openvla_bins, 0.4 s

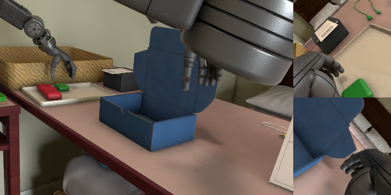R 102 -31 659, -10 96 27, 56 -17 81, 66, tips 13 0 104, 17 78 105, 3 79 105, -11 79 102, -23 80 90. L -311 -78 1155, -6 97 23, -81 8 -58, 62, tips 13 -3 105, 17 -77 106, 3 -78 105, -11 -77 102, -23 -78 91. Base. Camera 1124, 10 -96 -27

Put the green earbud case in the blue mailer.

128 128 128 128 128 128 209 128 128 128 128 128 128 128 128 128 128 128 128 128 128 128 126 149 134 128 127 128 178 128 128 127 128 128 127 128 129 128 128 128 128 128 128 128 128 128 128
